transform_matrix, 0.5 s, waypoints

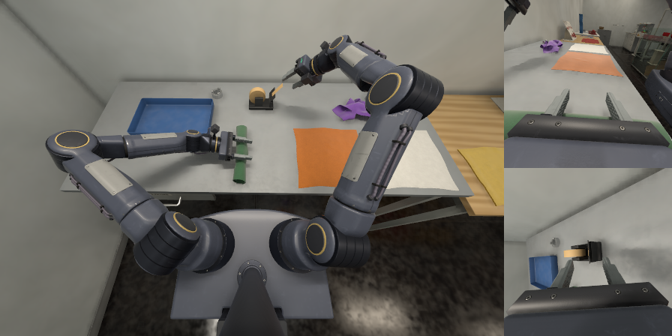R 696 -166 1009, 38 56 -74, -1 -80 -60, 55. L 417 11 906, -1 -97 -24, -100 1 0, 70. Base. Head 0 63. Camera 37 0 1489, 45 0 -89, 0 -100 0
right matrix: 0.927 -0.006 0.375 0.696 -0.231 -0.797 0.558 -0.166 0.296 -0.603 -0.740 1.009; gripper: 0.055
left matrix: -0.003 -1.000 -0.006 0.417 -0.243 0.007 -0.970 0.011 0.970 -0.002 -0.243 0.906; gripper: 0.070
base: 0.000 0.000 0.000
head: -0.002 1.100

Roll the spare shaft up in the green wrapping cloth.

right matrix: 0.927 -0.006 0.375 0.696 -0.231 -0.797 0.558 -0.166 0.296 -0.604 -0.740 1.009
left matrix: -0.003 -1.000 -0.006 0.417 -0.253 0.007 -0.967 -0.018 0.967 -0.001 -0.253 0.896
